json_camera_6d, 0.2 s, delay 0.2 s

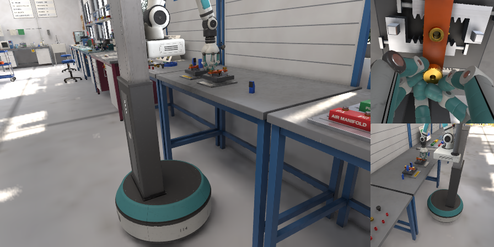R 153 -327 1502, 6 93 35, -38 34 -86, 18, tips 0 -21 146, 9 14 137, -10 9 134, -18 -2 140, -12 -15 145. Base. Camera 1150, -6 -93 -35
{"arm": {"position": [0.153, -0.327, 1.502], "rotation": [0.925, 0.084, -0.372, -0.377, 0.345, -0.860], "gripper": 0.018, "thumb": [0.000, -0.021, 0.146], "index": [0.009, 0.014, 0.137], "middle": [-0.010, 0.009, 0.134], "ring": [-0.018, -0.002, 0.140], "little": [-0.012, -0.015, 0.145]}, "base": [0.000, 0.000, 0.000]}

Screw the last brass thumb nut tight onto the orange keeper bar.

{"arm": {"position": [0.154, -0.327, 1.501], "rotation": [0.932, 0.071, -0.354, -0.356, 0.349, -0.867], "gripper": 0.028, "thumb": [0.000, -0.025, 0.146], "index": [0.025, -0.003, 0.146], "middle": [0.010, 0.018, 0.145], "ring": [-0.019, 0.013, 0.145], "little": [-0.020, -0.013, 0.146]}, "base": [0.000, 0.000, 0.000]}
